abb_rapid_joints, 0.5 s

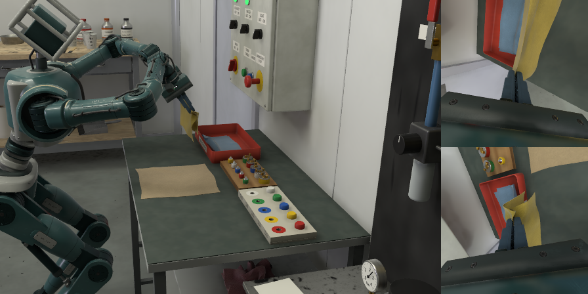R joints 100 28 -79 101 70 -94 -20, 532 -80 192, 54 0 -84, -84 -1 -54, 2. L joints 116 33 -98 104 -99 80 -17, 530 105 193, 54 1 -84, -84 0 -54, 2. Torso joints 246. Base. Camera 197 -1794 679, 24 91 -34, 97 -25 1
T_ROB_R: MoveAbsJ [99.8,27.8,-79.0,101.1,70.4,-93.9,-19.7], vmax, fine, tool0;
T_ROB_R: g_MoveTo 2.3;
T_ROB_L: MoveAbsJ [115.8,32.6,-98.3,104.0,-99.1,80.0,-17.1], vmax, fine, tool0;
T_ROB_L: g_MoveTo 2.3;
Set_torso [246.4];
Set_base [0.0,0.0,0.0];

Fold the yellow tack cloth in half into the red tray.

T_ROB_R: MoveAbsJ [97.7,28.8,-82.2,98.0,53.9,-83.2,-21.3], vmax, fine, tool0;
T_ROB_R: g_MoveTo 3.8;
T_ROB_L: MoveAbsJ [113.1,29.3,-101.7,99.0,-116.6,71.3,-13.3], vmax, fine, tool0;
T_ROB_L: g_MoveTo 3.7;
Set_base [0.0,-0.2,0.0];
